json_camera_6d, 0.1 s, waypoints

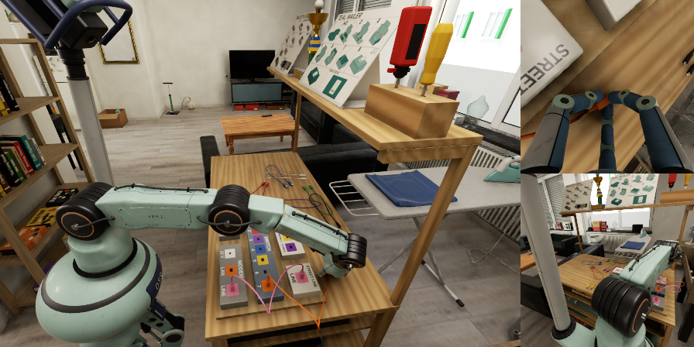R 248 342 881, -1 52 85, 86 -43 27, 10, tips 0 -15 146, 9 5 144, -12 7 145. Base. Camera 1580, 0 -87 -50
{"arm": {"position": [0.248, 0.342, 0.881], "rotation": [-0.504, -0.739, 0.447, 0.863, -0.426, 0.271], "gripper": 0.010, "thumb": [0.000, -0.015, 0.146], "index": [0.009, 0.005, 0.144], "middle": [-0.012, 0.007, 0.145]}, "base": [0.000, 0.000, 0.000]}

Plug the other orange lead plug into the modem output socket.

{"arm": {"position": [0.258, 0.330, 0.892], "rotation": [-0.373, -0.775, 0.510, 0.926, -0.350, 0.144], "gripper": 0.000, "thumb": [0.000, -0.010, 0.144], "index": [0.008, 0.005, 0.143], "middle": [-0.007, 0.001, 0.142]}, "base": [0.000, 0.000, 0.000]}
